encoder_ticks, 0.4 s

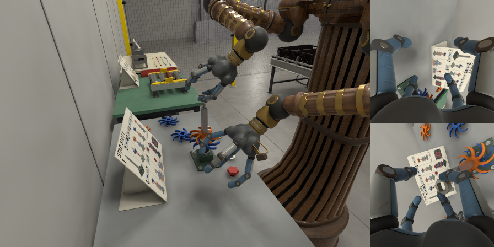R joints 8 111 -104 111 70 -100 -4, 673 36 383, 62 -37 -69, -6 86 -51, 81, tips 0 -63 179, 39 -3 180, -3 38 179, -62 0 179. L joints 66 93 -117 130 24 -55 -47, 689 296 199, 71 -4 -70, 54 68 50, 142, tips 0 82 178, 79 0 179, 0 -80 179, -67 0 179. Torso joints 325. Base. Camera 882 818 669, -16 -87 -48, -98 21 -6
2134,3308,861,3306,2843,905,2005,81,0,-63,179,39,-3,180,-3,38,179,-62,0,179,2803,3103,721,3526,2323,1417,1511,142,0,82,178,79,0,179,0,-80,179,-67,0,179,325,0,0,2048

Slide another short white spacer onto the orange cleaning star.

2162,3295,858,3338,2849,908,2016,66,0,-63,179,26,8,174,7,24,174,-62,0,179,2803,3103,721,3525,2323,1417,1511,141,0,82,178,79,1,179,0,-80,179,-67,0,179,325,0,0,2048
